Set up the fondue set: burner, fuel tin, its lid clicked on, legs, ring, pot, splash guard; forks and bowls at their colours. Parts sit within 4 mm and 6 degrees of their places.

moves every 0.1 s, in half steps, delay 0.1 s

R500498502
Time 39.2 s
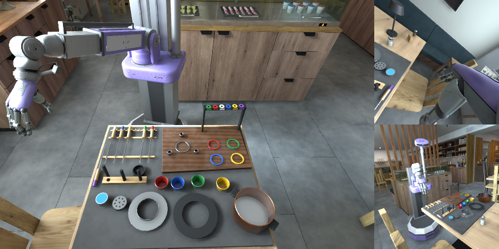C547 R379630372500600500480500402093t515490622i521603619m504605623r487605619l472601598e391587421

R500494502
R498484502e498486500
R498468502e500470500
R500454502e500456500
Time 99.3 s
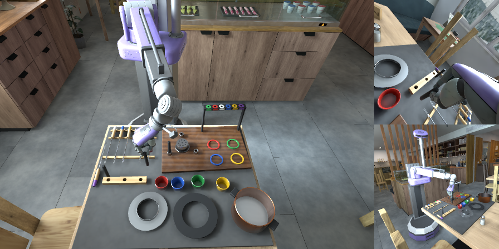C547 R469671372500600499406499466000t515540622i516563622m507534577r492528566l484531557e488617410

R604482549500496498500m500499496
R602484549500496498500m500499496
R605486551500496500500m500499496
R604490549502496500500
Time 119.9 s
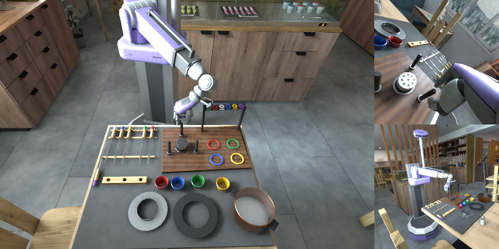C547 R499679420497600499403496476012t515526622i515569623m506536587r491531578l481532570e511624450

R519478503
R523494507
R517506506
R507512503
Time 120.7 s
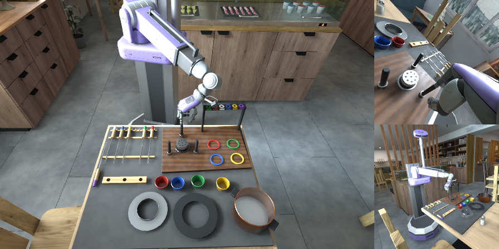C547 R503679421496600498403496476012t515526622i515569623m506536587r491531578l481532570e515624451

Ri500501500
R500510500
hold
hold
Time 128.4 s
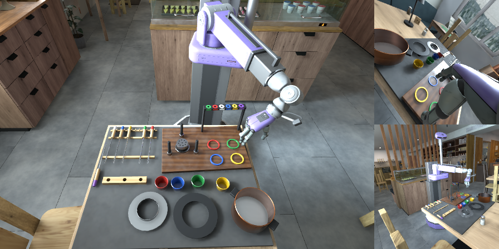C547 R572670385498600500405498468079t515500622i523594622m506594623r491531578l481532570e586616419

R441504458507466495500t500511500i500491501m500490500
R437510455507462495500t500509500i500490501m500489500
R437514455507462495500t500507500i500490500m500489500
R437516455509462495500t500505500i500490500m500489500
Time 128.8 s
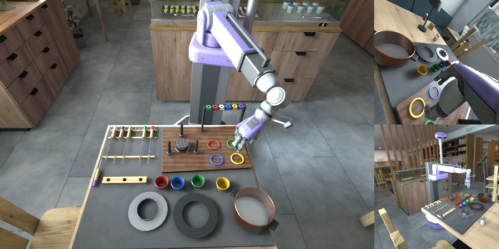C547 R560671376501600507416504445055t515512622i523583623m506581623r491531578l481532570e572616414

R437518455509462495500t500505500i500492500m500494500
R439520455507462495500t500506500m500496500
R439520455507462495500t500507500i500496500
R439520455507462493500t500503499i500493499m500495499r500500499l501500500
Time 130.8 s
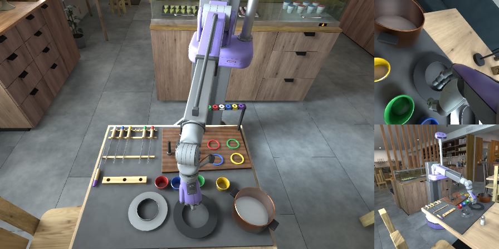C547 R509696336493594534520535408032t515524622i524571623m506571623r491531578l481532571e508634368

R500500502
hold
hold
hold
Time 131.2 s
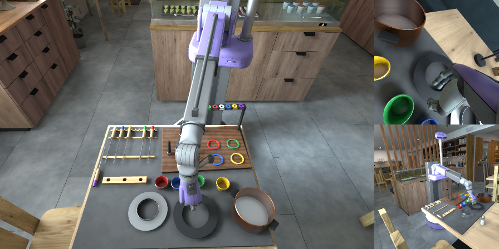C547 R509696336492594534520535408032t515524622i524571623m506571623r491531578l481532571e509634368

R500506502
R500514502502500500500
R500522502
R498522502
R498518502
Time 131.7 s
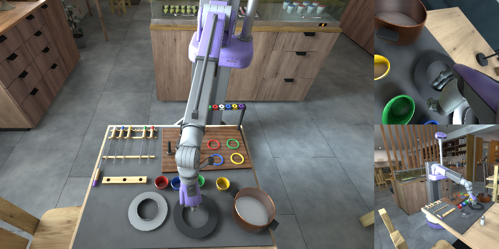C547 R509700336492593535520536409032t515524622i524571623m506571623r491531578l481532571e509638367

R498512502
R499510508
R498508512
R496506515
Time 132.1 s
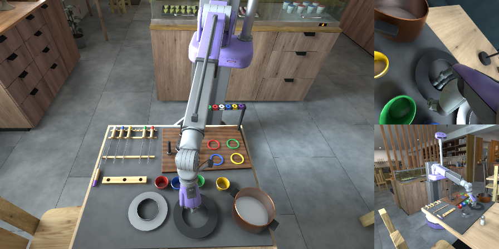C547 R509703337492593535520536409032t515524622i524571623m506571623r491531578l481532571e508640368

R498504512
hold
hold
hold
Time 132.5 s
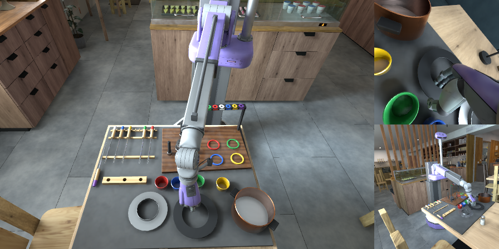C547 R509704338492594534520535409033t515524622i524572623m506572623r491531578l481532571e508640370

Rt500504500i500498500m500496500
Rt500505500i500497500m500495500
Rt500505500i500499500m500495500
Rt500505500i500502500m500499500
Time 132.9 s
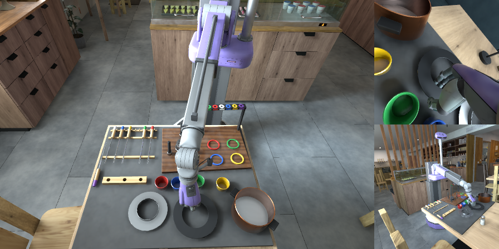C547 R509704338492594534520535409028t515527622i523571623m506569623r491531578l481532571e508640370

Rt500506498i500498500m500496499l501500500
Rt502518493i499491498m500489496r500499496l501500497
Rt503528487i498483497m499483493l502499496
Rt504530486i498482496m499482492r500499496
Rt504528486r500499496l502500496
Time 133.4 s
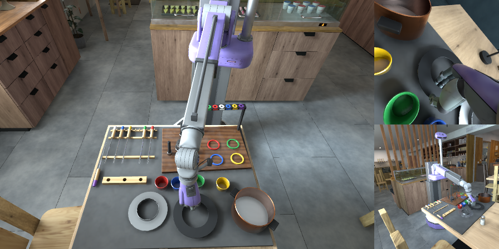C547 R509704338493593535520535409019t515533620i523569623m506566623r492530575l483531567e508640369

Rt504529486r500499496l502499496
Rr500499496l501499496
Rr500499496l501499496
hold
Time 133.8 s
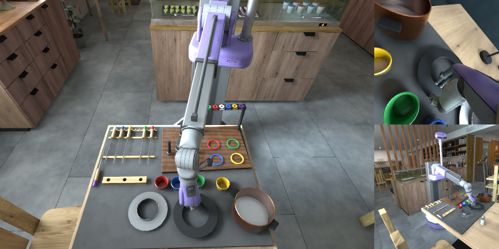C547 R509704338493593535520536409019t515534621i523568623m506566623r492529571l483530562e508640369

Rr500499496l501499502
Ri499487497
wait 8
R499496504
R499490504
R499478504
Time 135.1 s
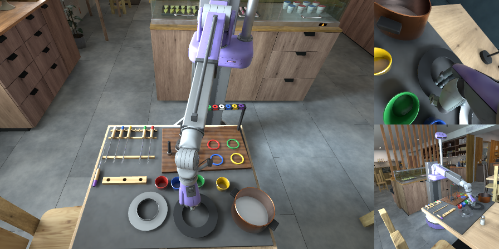C547 R509704339493593535520536409019t515534621i523569623m506566623r492528570l483529562e508640369

R498464502
R498460500
R500460500
R500470500
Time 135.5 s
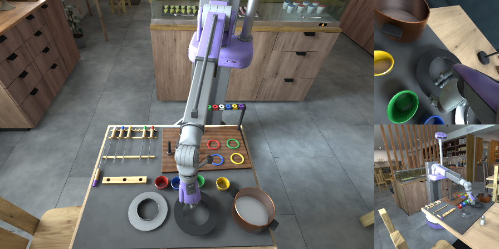C547 R509698339492593536520537409019t514534621i523569623m506567623r492528570l483529562e508634370

R500480500
hold
R498492502
R498494502496502499500
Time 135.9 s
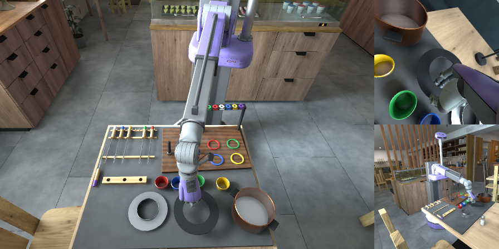C547 R509695339492593536520537409019t514534621i523569623m506567623r492528570l483529562e508633370

hold
hold
R500504502
R500516502
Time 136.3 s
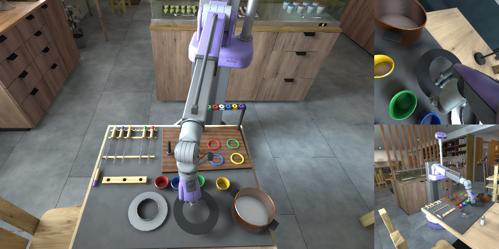C547 R509695339493593535520536409019t514534621i523569623m506566623r492528570l483529562e508633370

R500528502
R500532500
R500526500
R500516500
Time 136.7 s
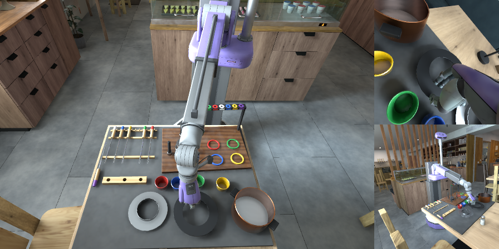C547 R509702339493593535520536409019t514534621i523569623m506567623r492528570l483529562e508639370

R498506502
hold
Rl500500502
Ri499487497
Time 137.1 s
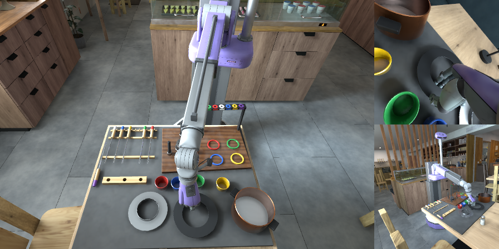C547 R509704339493593535520536409019t514534621i523569623m506567623r492528569l483528562e508640370

Ri499488497
R500498502t502515494i499494499m500491497r500500499l500500501
Rt499500500i499500500m500501500r500500501l501500500
Rt500499500i500501500
hold
R498498502500498500500t500499500i501500500m500500499
Rt500499500i500501500
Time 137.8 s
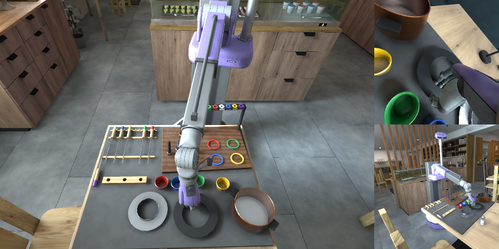C547 R509704339493594535520535409022t514533621i523571623m506569623r492528570l483528562e508640370

Rt500494500i500505500m500504499
Rt501485501i500510500m500509500r500501503l500501502
Rt501482501i500513500m500510500l500503506
Rt501489501i501514500m500506500r499501503l500502505
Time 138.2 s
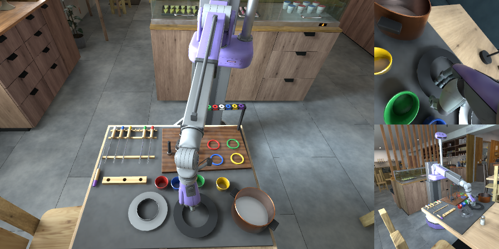C547 R509703339493593535520536409036t515524621i523574623m506574622r492529572l483529563e508640370

Rt500498501i501513500r499501503
Ri501513499r499501503l500501502
Rt500502500i501513499m500501501l500501502
Ri501513499m500500501r500501502
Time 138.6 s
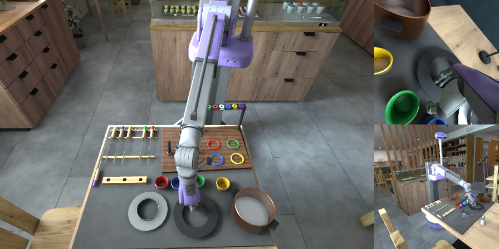C547 R509703339493594534520535409046t515518622i523579623m506579622r491530576l482531568e508640370

R500502500i501513499l501501502
R500500500r500501501
R500498500i502512499m500499500l500501502
hold
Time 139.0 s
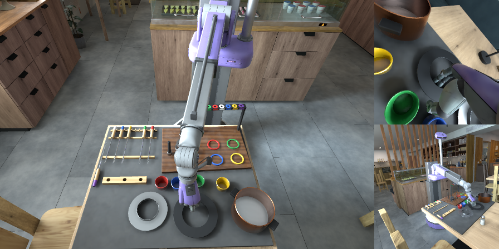C547 R509703339493594534521535409048t515518622i524584623m506578623r491531578l482532570e508639370

Rm500498500
Ri501506499
hold
Ri501504499
Ri501504500
R500498502i500503500
R502494500i500502500
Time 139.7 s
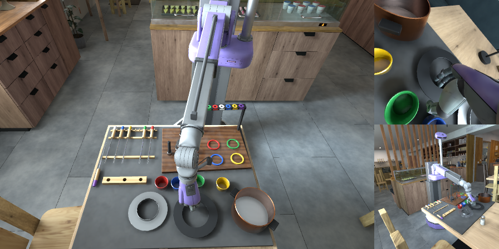C547 R509702339493594534520535409048t515518622i524586623m506576623r491532578l482532570e508639370

R501488496i500501500
R501476492i500496500
R501472492i500493500
R501474494i500493500
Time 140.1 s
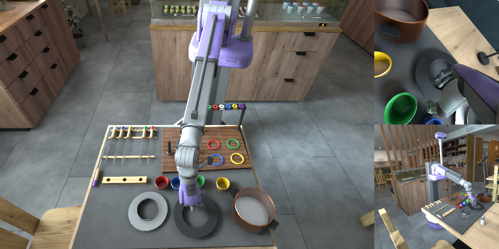C547 R509699337493593535520535409047t515518622i524584623m506576623r491532578l482532570e508636368

R501482496i500495500
Ri500496500
Ri500497500
Ri500497500
hold
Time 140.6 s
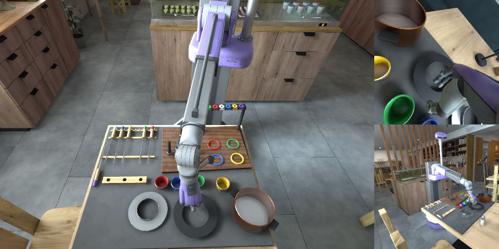C547 R509697336493593535520535409043t515518622i524577623m506576623r491532578l482532570e508635368

R498496502
R499490510
R499482522
R496478543
R489478560
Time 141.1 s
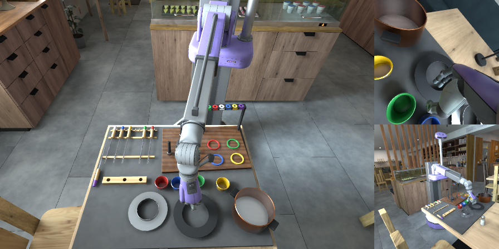C547 R509695339493594535520535409043t515518622i524576623m506576623r491532578l482532570e508632372

R482478582
R476478599
R474482609
R476486609500500500500
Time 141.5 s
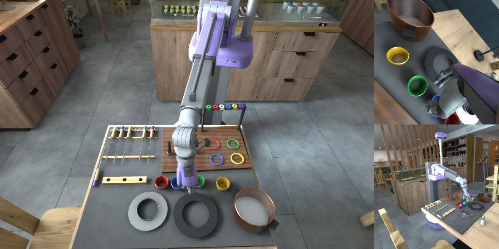C547 R505691356493594534520535409043t515518622i524576623m506576623r491532578l482532570e505628391

R479494600
R484500583
R487508561
R488512542
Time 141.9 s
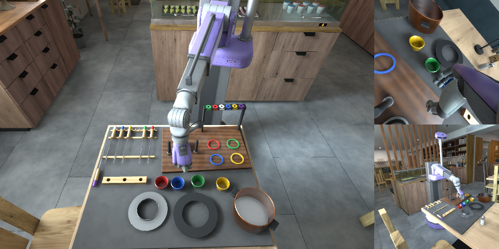C547 R501690375493594534520534408043t515518622i524576623m506576623r491532578l482532570e503628408

R492510526
R496506513
R499504504
hold
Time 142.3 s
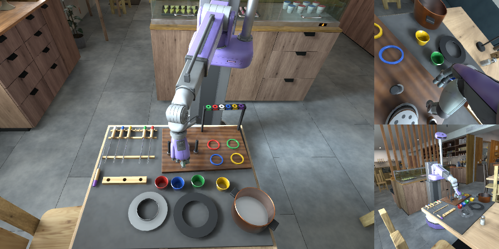C547 R500692380493594534520535409043t515518622i524576623m506576623r491532578l482532570e502629410

hold
hold
hold
R507492493t500502500i500498500m500496499
R513486482t500504500i500496500m500495499
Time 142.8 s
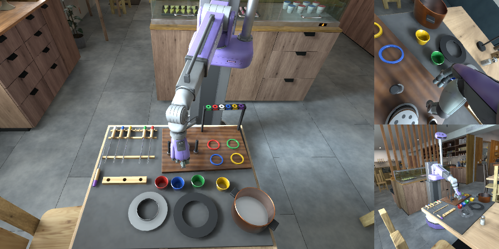C547 R500692379493594534520535409042t515519622i524576623m506576623r491532578l482532570e502629410

R516486461t500504500m500496500
R515490441500498500500t500504500i500497500
R516494417t501508498i499497500m500497499r500499499l501500499
R516500401498496500500t499500500i500501500m500499500r500500499l501500500
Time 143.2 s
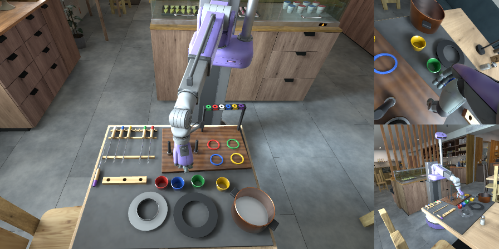C547 R504690368492593535521536409032t515524622i524571623m506571623r491531578l482532570e505628398

R515508395498496500500t500501500i500501500m500499500
R517512396t501511498i499495500m500494499r500499497l501500499
R514514407498498500500t500499500i500501500m500501500r499500500l500501501
R513514421t500499500i500501500m500501500r500500501
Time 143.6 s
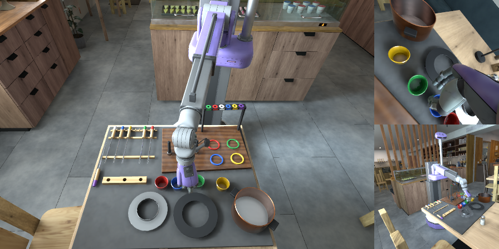C547 R507693346491593534523535409023t516531620i523569623m506567622r491531577l482532569e507631377

R508514444498498498500t499493501i500502500m500504501r500500501
R505512463
R501508480t500498501i500499500
R499504490
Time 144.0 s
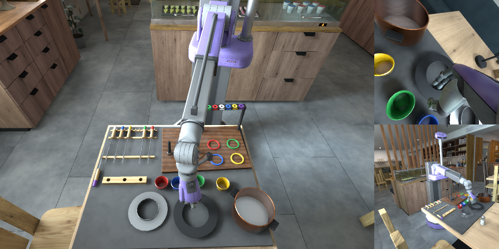C547 R509696337491594534524535409032t515524622i523571623m506571623r491531578l482533570e508633368

R500502498500498500500
hold
R500498502500500500500
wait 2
R498508502
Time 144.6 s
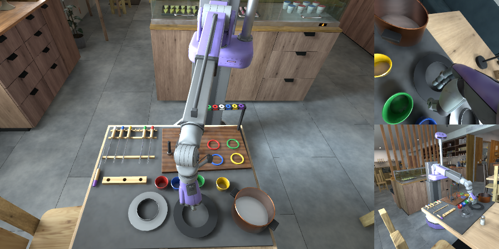C547 R509696336491594534524535410032t515524622i523571623m506571623r491531578l482533570e508634367

R499516504
R499522504
R498522502
R498518502
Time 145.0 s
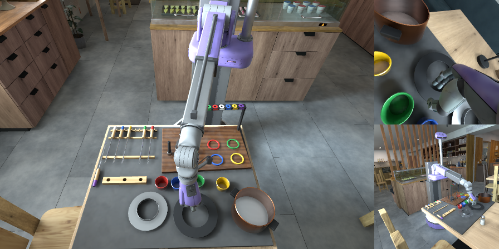C547 R509700336491594534524535410032t515524622i523571623m506571623r491531578l482533570e508638368

R498514502
R497510509
R496508513
R496506515
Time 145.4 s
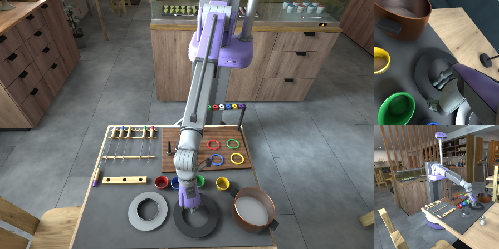C547 R508703337491594534524535410032t515524622i523571623m506571623r491531578l482533570e507640369

R498504512500500502500
hold
hold
hold
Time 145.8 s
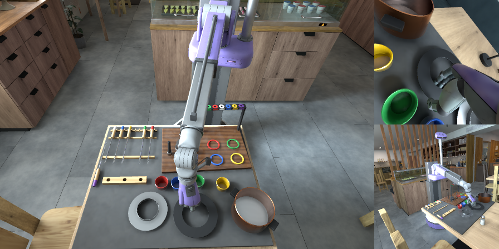C547 R508704338490594533524534409032t515524622i523571623m506572623r491531578l482533570e508640370

Rt500504500i500498500m500497500
Rt500505500i500497500m500496500
Rt500505500m500496500
Rt500502500i500496500m501500500
Rt500499500i500495500m500501500
hold
Rt500502500i500498500m500499500
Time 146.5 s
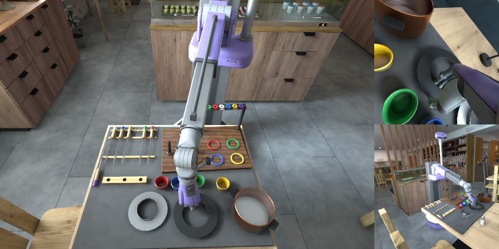C547 R508704338491594533524534409029t515526622i523570623m506570623r491531578l482533570e507640370

Rt501516495i499491498m500492497r500499497l501500499
Rt503530488i498484496m499485495r500499496l501499496
Rt505537481i498478494m499481492r500499496l502499496
Rr500499496l502499496
Rt505533482m499482492r500499496l502500496
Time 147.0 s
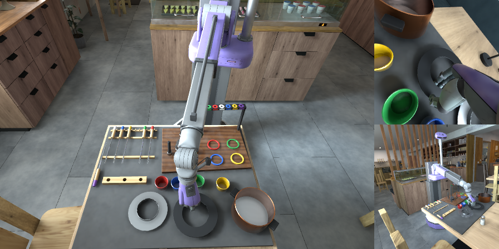C547 R508704338491594534524535409019t515533621i523568623m506567622r491530575l483531567e507641370

Rr500499496l501499496
Rr500499496l501499496
Rr500499496l501499496
Rr500499496l501499502
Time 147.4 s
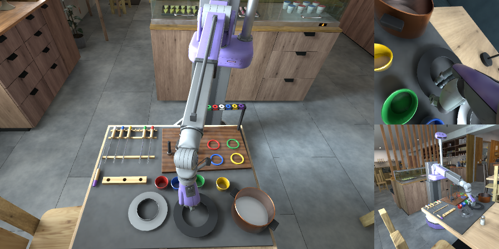C547 R508704338491594534524535410019t514533621i524568623m506567622r492529571l484530561e507641369

Ri498485496
Rr500500498
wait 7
R497496505
R497490505
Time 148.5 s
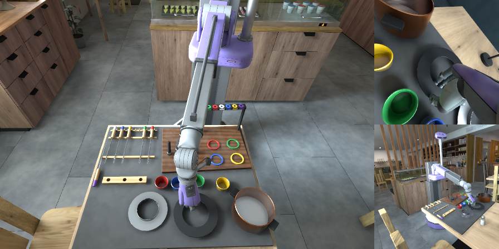C547 R508704339491593534524535410019t514534621i523568623m506567622r492528570l484529562e507640369

R499478504
R500466502
R500460502
R498460502l499500502
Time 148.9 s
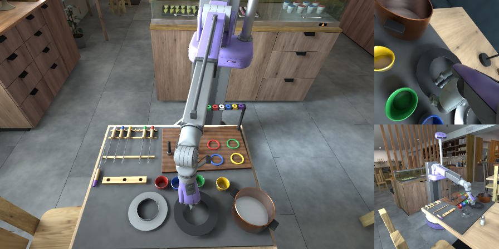C547 R508699339490593535524536410019t514534621i523568623m506567622r492528570l484529562e508636370

R498468500i499485496
R500480500i499486497l500500502
hold
hold
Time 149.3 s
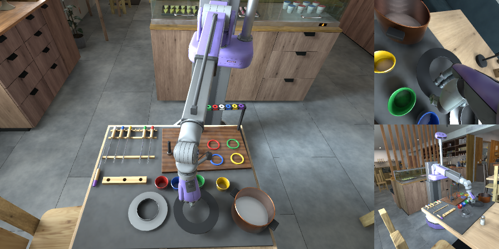C547 R508695339490593535524536410019t514534621i524569623m506567622r492529569l482529563e508633370

R498494502496500499500i498486497
hold
hold
hold
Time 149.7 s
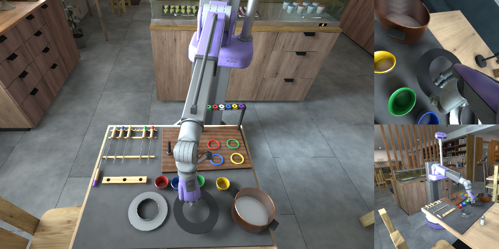C547 R508695339490594534524535410019t514534621i523569623m506567622r492529569l482529563e507633370

R501484508498498498500
R503470518498494498500
R499458533498488498500
R491450550498484498500
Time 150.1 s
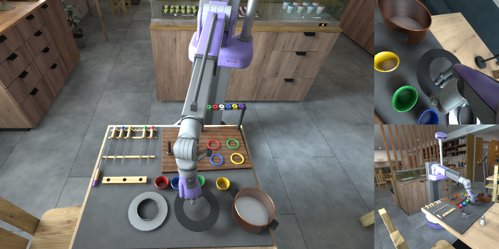C547 R508691342489594534528535411020t514534621i523570623m506568623r492529569l482529563e507629373

R480442572498480498500
R473438589500478498500
R470440597500476498500
R468446600500474498500
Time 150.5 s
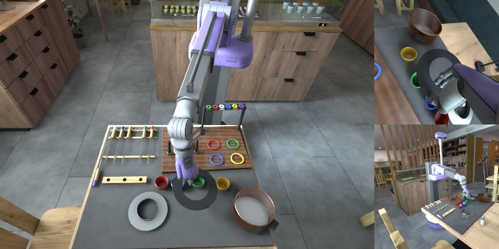C547 R503680359485594532542535416020t514534621i523570623m506568623r492529569l482529563e502619389

R469454604500474498500
R467458606500474498500
R466466608502474498500
R466472610502474498500
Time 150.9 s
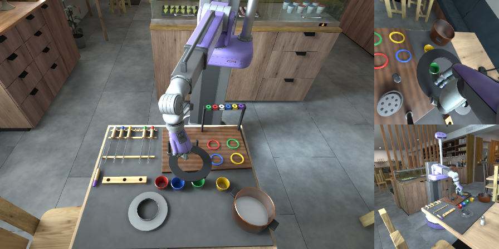C547 R496672380480594529557535426020t514534621i523570623m506568623r492529569l482529563e496612407

R468480610502474498500
R468488610502476498500
R472498599502478498500
R476506584500480498500
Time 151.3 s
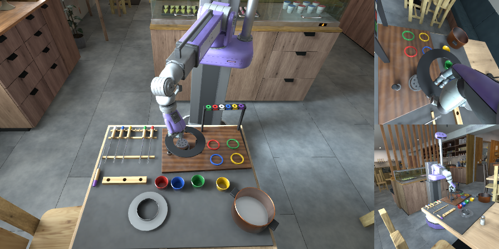C547 R489670402475593526569536437020t514534621i523570623m506568623r492529569l482529563e491610426

R483512561500484498500
R486514543500490498500
R493512521502494498500
R497506509
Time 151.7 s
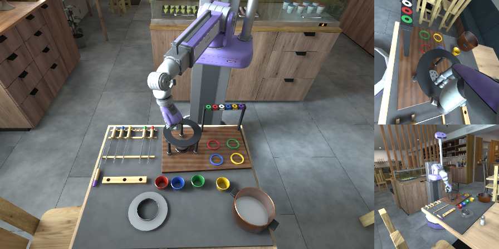C547 R486673411474593524574536443020t514534621i523570623m506568623r492529569l482529563e489613433

hold
R500498502
hold
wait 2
R500496500499496496500
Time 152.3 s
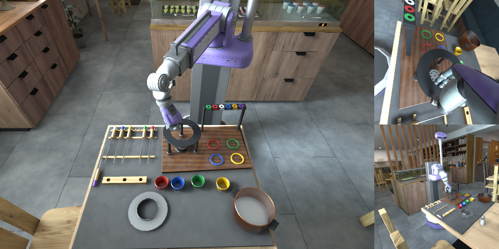C547 R486674411474593525574536444020t514534621i523570623m506568623r492529569l482529563e489614433

R500496500499494494500
hold
R500496502499498496500
hold
